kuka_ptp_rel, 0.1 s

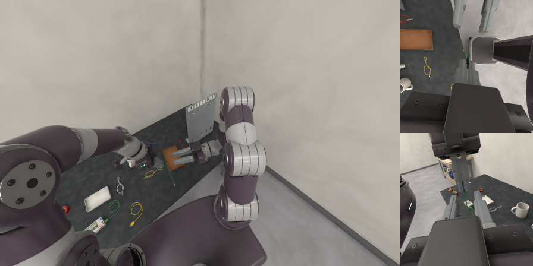R joints 24 26 27 126 -104 -86 0, 333 -74 501, 18 98 -7, 98 -18 1, 29. L joints -20 10 7 121 32 44 -103, 341 1 493, -7 -36 -93, -99 17 1, 3. Torso joints 935. Base. Camera 12 -35 1028, 59 -29 -76, -44 -90 0

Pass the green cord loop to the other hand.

R: PTP_REL {A1 -1.19, A2 -0.06, A3 0.27, A4 0.22, A5 1.22, A6 0.07, A7 -0.42}
R: GRIP(23.0)
L: GRIP(0.0)
